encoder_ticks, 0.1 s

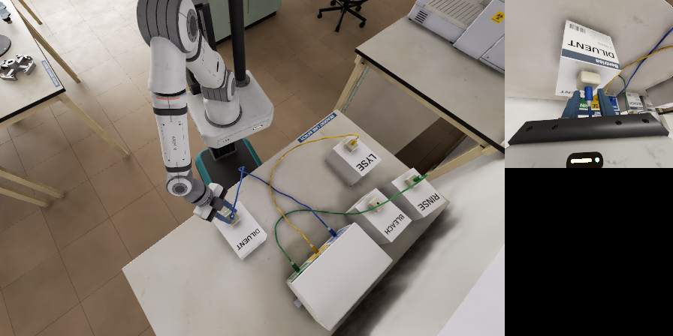R joints 37 24 126 -113 -41 49, 498 -164 169, 49 39 -78, -61 79 1, 32. Torso joints 523. Base. Camera 689 -173 927, -38 19 -91, 45 89 0
2472,2316,3485,759,1580,2601,32,523,0,0,2048

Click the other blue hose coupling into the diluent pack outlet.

2485,2292,3484,726,1563,2631,32,523,0,0,2048
